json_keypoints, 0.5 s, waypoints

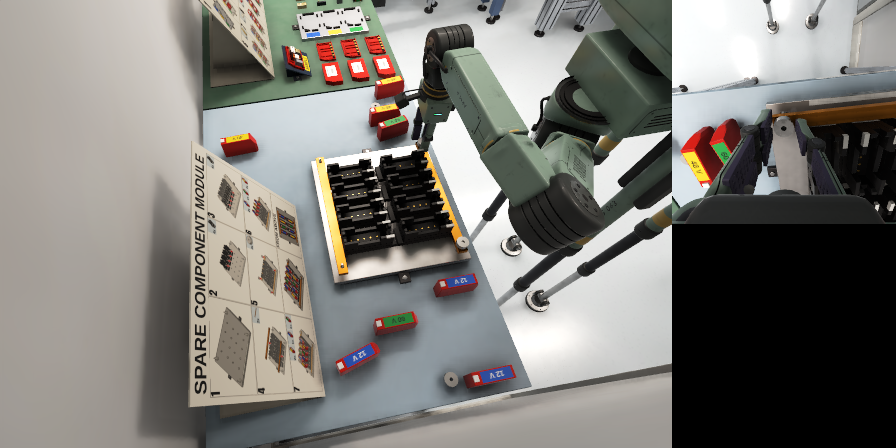R 493 -111 926, 0 1 -100, 11 99 1, 30. Base. Camera 805 451 1596, -8 -48 -87, -98 19 -2
{"arm": {"points": [493.2, -111.8, 1045.6, 490.6, -135.7, 925.5, 496.3, -86.2, 925.8]}, "base": [0.0, 0.0, 0.000]}

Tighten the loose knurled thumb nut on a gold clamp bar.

{"arm": {"points": [493.8, -111.6, 1045.9, 515.2, -122.7, 925.8, 471.3, -99.1, 926.1]}}
